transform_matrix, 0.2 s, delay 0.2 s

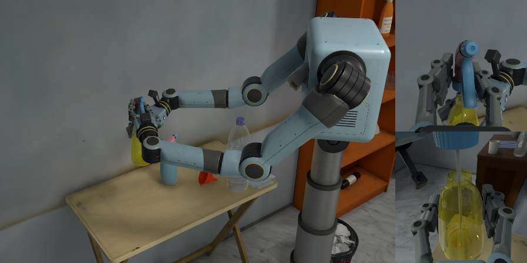R 662 24 366, 34 92 -20, 94 -35 0, 60. L 655 13 480, 44 -87 21, -89 -46 -4, 25. Camera 206 1383 1187, 15 -86 -50, -99 -17 -1
right matrix: 0.074 0.937 0.340 0.662 0.189 -0.348 0.918 0.024 0.979 -0.004 -0.203 0.366; gripper: 0.060
left matrix: -0.134 -0.886 0.444 0.655 0.171 -0.462 -0.870 0.013 0.976 -0.041 0.213 0.480; gripper: 0.025

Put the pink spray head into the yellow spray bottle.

right matrix: 0.074 0.938 0.340 0.662 0.189 -0.348 0.918 0.024 0.979 -0.004 -0.203 0.366; gripper: 0.051
left matrix: -0.133 -0.886 0.444 0.656 0.168 -0.462 -0.871 0.013 0.977 -0.041 0.210 0.464; gripper: 0.000
